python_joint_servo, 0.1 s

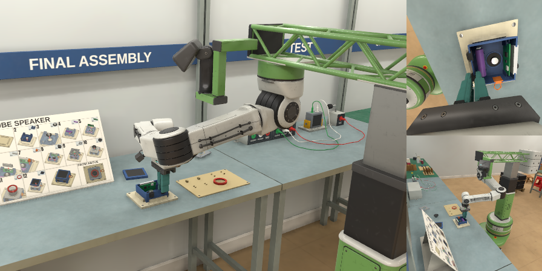R joints -93 81 102 111 -77 -82 71, 646 229 53, 0 -1 -100, 100 -2 0, 10. Torso joints 376. Base. Camera -604 937 732, 78 -55 -31, -57 -82 3
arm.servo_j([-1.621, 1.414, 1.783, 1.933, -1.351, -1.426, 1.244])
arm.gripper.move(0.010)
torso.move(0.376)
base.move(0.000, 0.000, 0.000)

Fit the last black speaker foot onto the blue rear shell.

arm.servo_j([-1.621, 1.407, 1.789, 1.929, -1.343, -1.422, 1.245])
arm.gripper.move(0.007)
